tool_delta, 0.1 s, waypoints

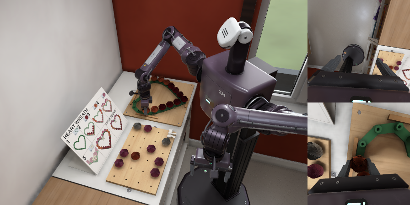R -100 1184 1218, 0 100 0, 5 0 100, 49. L 167 829 507, 0 100 0, -97 0 25, 110. Base. Camera 1213, -3 67 74, 100 4 0

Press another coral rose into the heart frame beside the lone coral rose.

R500500501500500500511 L499502499501500501500 B500500501
